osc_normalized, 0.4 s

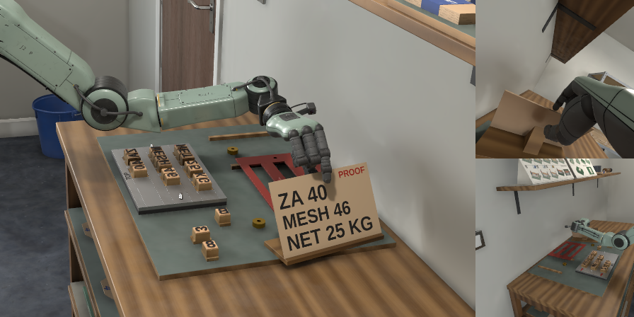R 669 -502 140, 1 -65 -76, -21 -75 63, 23, tips 19 27 148, 20 86 150, 8 52 89, -14 48 79. Base. Camera -223 -1646 819, 47 78 -41, 87 -50 5

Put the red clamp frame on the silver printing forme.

[0.002, 0.021, 0.033, 0.000, 0.000, 0.000, 0.61, 0.000, 0.000, 0.000, 0.000, 0.000, 0.000, 0.000, 0.000, 0.000, 0.000, 0.000, 0.000, 0.000, 0.000, 0.000]
